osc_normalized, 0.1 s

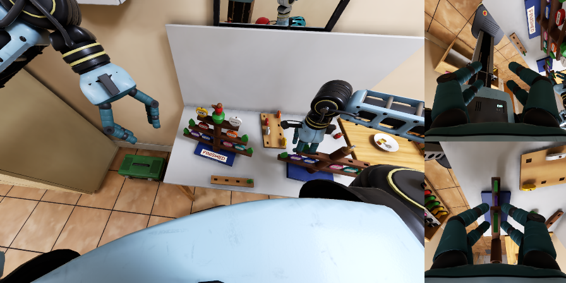R 277 -394 198, -10 -17 -98, 88 -48 -1, 18, tips 19 -17 131, 19 17 131, -19 17 131, -19 -18 131. L 343 97 390, -37 -20 -91, 48 -88 0, 43, tips 19 29 131, 19 -30 131, -19 -30 131, -19 29 131. Base. Head -14 60. Camera 118 -17 661, 48 -12 -87, -24 -97 0

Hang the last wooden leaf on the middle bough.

[0.012, 0.038, 0.053, 0.043, 0.000, -0.014, 0.65, 0.000, 0.000, 0.000, 0.000, 0.000, 0.000, 0.000, 0.000, 0.000, 0.000, 0.000, 0.000, 0.000, 0.000, 0.000, 0.000, 0.000, 0.000, 0.23, 0.000, 0.000, 0.000, 0.000, 0.000, 0.000, 0.000, 0.000, 0.000, 0.000, 0.000, 0.000, 0.000, 0.000, 0.000, 0.000, 0.000]
